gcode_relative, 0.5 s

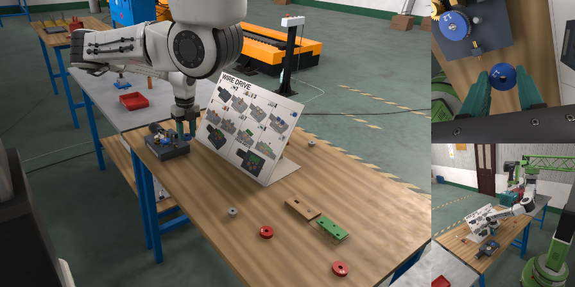R 488 402 105, 0 0 -100, 100 -6 0, 38. Base. Camera 15 -512 695, 47 71 -52, 84 -55 0

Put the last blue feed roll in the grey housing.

G91 G1 X-38.3 Y102.5 Z-3.1 A0.0 B0.2 C-0.8 S28.2
